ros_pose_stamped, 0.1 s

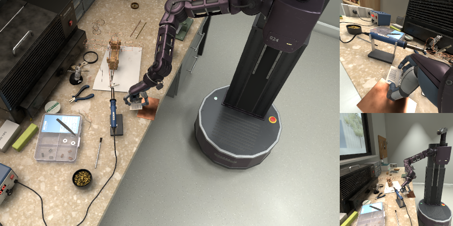R 510 -458 831, 44 18 -88, 38 -92 0, 28, tips 13 12 91, 13 69 92, 5 37 54, -9 35 48, -18 35 44. Camera 1225 -118 2116, -50 -13 -86, -38 92 8
pose: {position: {x: 0.5104, y: -0.4580, z: 0.8314}, orientation: {x: -0.951, y: -0.190, z: -0.238, w: 0.045}}
gripper: {position: 0.0281}
thumb: {thumb_x: 0.0134, thumb_y: 0.0123, thumb_z: 0.0908}
index: {index_x: 0.0131, index_y: 0.0687, index_z: 0.0915}
middle: {middle_x: 0.0052, middle_y: 0.0374, middle_z: 0.0545}
ring: {ring_x: -0.0088, ring_y: 0.0351, ring_z: 0.0483}
little: {little_x: -0.0182, little_y: 0.0349, little_z: 0.0440}

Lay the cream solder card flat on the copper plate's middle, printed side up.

pose: {position: {x: 0.5028, y: -0.4271, z: 0.8268}, orientation: {x: -0.957, y: -0.166, z: -0.235, w: 0.035}}
gripper: {position: 0.0132}
thumb: {thumb_x: 0.0136, thumb_y: 0.0165, thumb_z: 0.0897}
index: {index_x: 0.0142, index_y: 0.0631, index_z: 0.0904}
middle: {middle_x: 0.0052, middle_y: 0.0369, middle_z: 0.0552}
ring: {ring_x: -0.0089, ring_y: 0.0353, ring_z: 0.0482}
little: {little_x: -0.0179, little_y: 0.0349, little_z: 0.0439}
